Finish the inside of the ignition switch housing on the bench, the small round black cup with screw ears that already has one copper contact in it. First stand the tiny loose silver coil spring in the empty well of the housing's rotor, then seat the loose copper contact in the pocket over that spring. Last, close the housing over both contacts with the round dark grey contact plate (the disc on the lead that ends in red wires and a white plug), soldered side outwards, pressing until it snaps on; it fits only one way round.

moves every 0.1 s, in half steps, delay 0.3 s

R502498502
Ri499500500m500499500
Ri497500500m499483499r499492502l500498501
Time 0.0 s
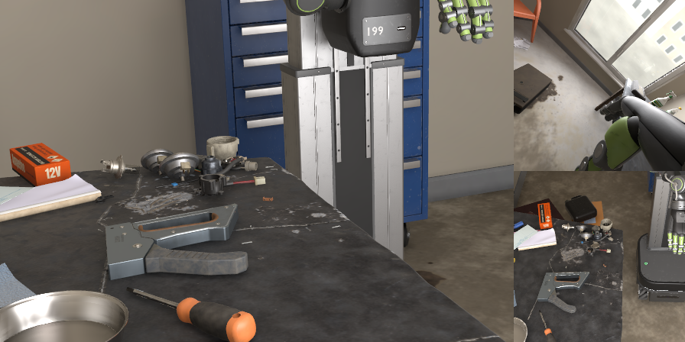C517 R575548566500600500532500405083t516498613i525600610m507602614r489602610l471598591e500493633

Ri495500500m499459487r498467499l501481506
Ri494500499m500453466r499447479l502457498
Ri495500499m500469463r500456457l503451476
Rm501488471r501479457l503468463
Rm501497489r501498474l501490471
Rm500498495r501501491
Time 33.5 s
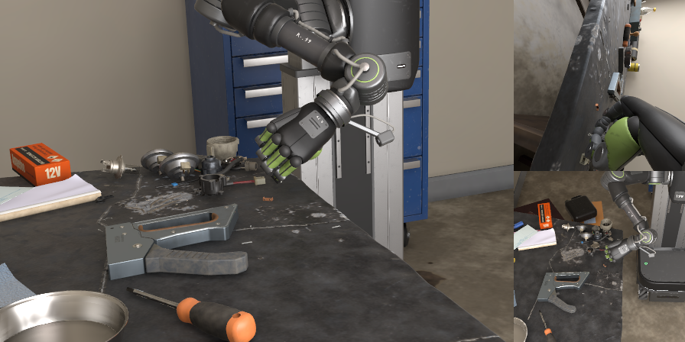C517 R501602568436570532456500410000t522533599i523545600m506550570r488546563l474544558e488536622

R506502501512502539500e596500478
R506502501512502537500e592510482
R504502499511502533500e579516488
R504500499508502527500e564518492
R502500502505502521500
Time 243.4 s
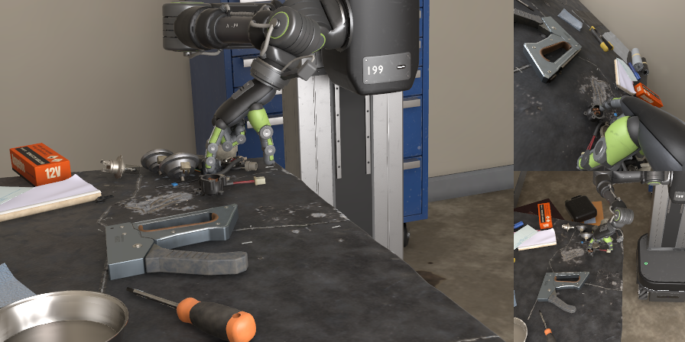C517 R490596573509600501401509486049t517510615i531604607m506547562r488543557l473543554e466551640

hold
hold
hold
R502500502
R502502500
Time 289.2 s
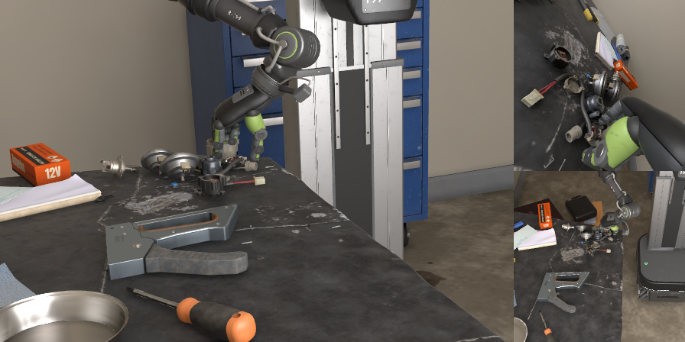C517 R486603603498598520400500492031t516518613i517582613m506550571r488546564l475544558e463526647

R506502501
hold
hold
hold
R500500498500508500500t500506500i501495500
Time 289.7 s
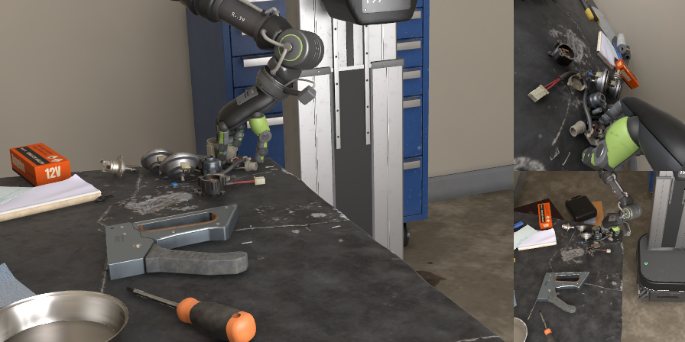C517 R488604603499598520400500492031t516518613i517582613m506550571r488546564l475544558e463526645

R497500496500514500500
R497498492500518500500t500506500i500497500
R495498493500516500500t501505500i500501500
R497498494500510500500t501504499
Rt502515496i501490500m500500498r500500498l500500499
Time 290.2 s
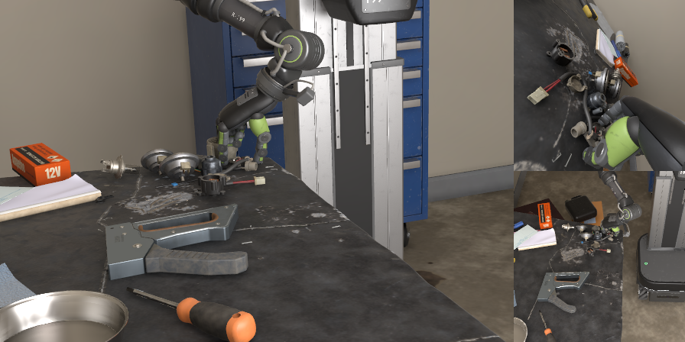C517 R488604603500598521400500496026t516521613i517578613m506550571r488546564l475544558e464525644

Rt502524492i502479498m500500497l500500498
Rt503527490i503474496r500500497
Rt503524492i503476497m500500497l501500498
Rt503515496i502485499r500500498l501500498
Rt502512497i501489499m500500497r500500498
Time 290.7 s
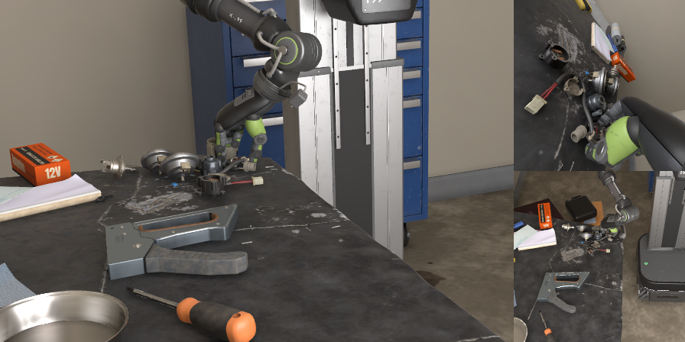C517 R487604602501598521400501504020t516528612i517578613m506550569r488546562l474544557e465525643

Rr500500498l500500498
Rm500500498r500500498l500500498
Rm500500498r500500498
hold
Rt502514497i502487500m500500498r500500498l500500499
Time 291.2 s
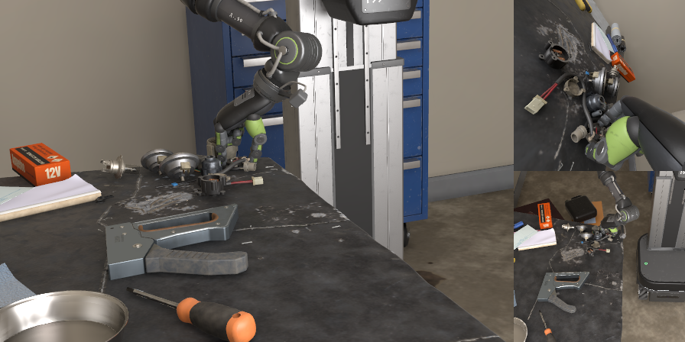C517 R487604602501598521400501504020t516527613i517578613m506550565r488546559l475544554e465525643

R502494502t502517495i502484499m500500498
R502488500t502514496i502486499r500501498
R502482500t501512497i501488499m500501499l500501499
R502476498
R502466500r500501499
R502460500
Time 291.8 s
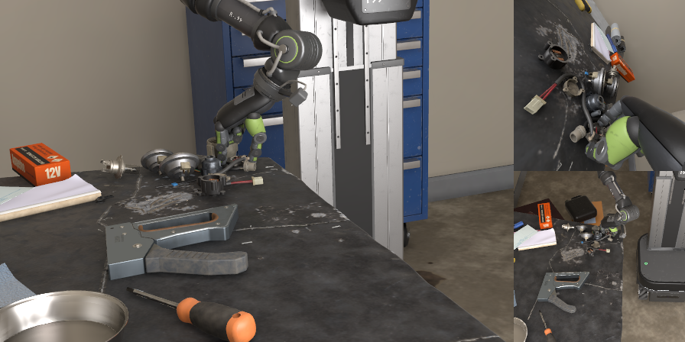C517 R487603602501598521400500504020t516527613i518578613m507550562r488546556l475544552e464525643

R502458498
R502464498
R502474500
R502486502
hold
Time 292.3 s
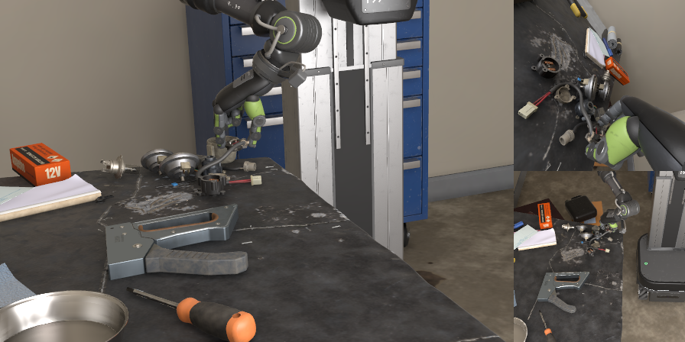C517 R487595601501598520400501504021t515527613i518578613m507551561r488548555l475545551e463525646

hold
hold
R502494500
R502482500e500482498
R502464500e500464500
